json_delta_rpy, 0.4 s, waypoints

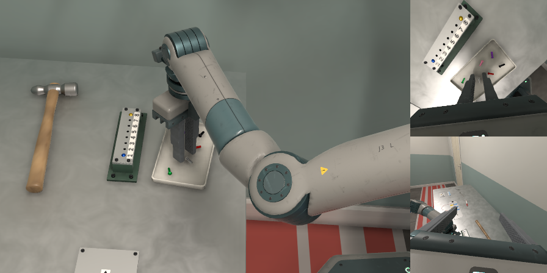R 639 -360 1310, 55 72 -43, 77 -63 -7, 128. L 552 -151 825, -1 2 -100, -76 -65 0, 22. Camera 634 815 1839, -9 -70 -71, -100 9 4

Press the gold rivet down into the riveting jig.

{"right": {"position": {"x": -0.3, "y": 0.3, "z": -0.3}, "rotation": {"roll": -0.1, "pitch": -0.1, "yaw": 0.0}}, "left": {"position": {"x": 0.2, "y": 0.0, "z": -8.3}, "rotation": {"roll": -0.3, "pitch": -0.2, "yaw": 0.0}, "grip": 0.13}}
